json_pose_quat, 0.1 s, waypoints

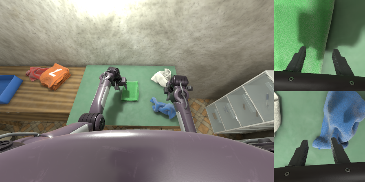R 443 -212 152, 14 0 -99, -99 0 -14, 44. L 565 117 50, 0 -18 -98, 0 98 -18, 52. Base. Head 0 60. Camera 122 -1 780, 50 0 -87, 0 -100 0
{"right": {"position": [0.443, -0.212, 0.152], "rotation": [0.048, -0.704, 0.707, -0.050], "gripper": 0.044}, "left": {"position": [0.565, 0.117, 0.050], "rotation": [0.001, -0.001, 0.996, -0.089], "gripper": 0.052}, "base": [0.000, 0.000, 0.000], "head": [-0.002, 1.048]}

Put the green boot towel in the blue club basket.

{"right": {"position": [0.444, -0.211, 0.152], "rotation": [0.044, -0.707, 0.704, -0.047]}, "left": {"position": [0.566, 0.113, 0.037], "rotation": [0.002, -0.001, 0.997, -0.081]}, "head": [-0.015, 1.051]}
